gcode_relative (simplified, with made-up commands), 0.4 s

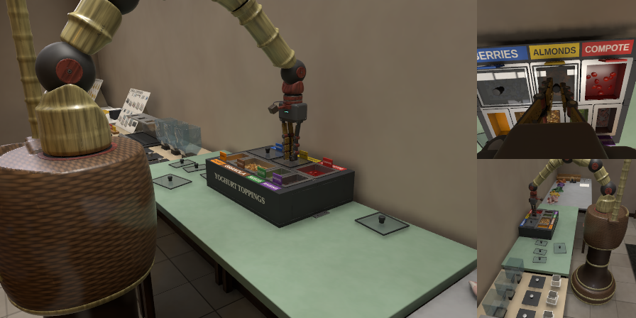R 703 -44 135, 0 0 -100, -2 -100 0, 15. Base. Camera -120 -944 491, 53 80 -29, 83 -56 -3

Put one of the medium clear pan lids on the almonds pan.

G91 G1 X-0.6 Y0.0 Z-0.8 A0.0 B0.0 C0.0 S32.4
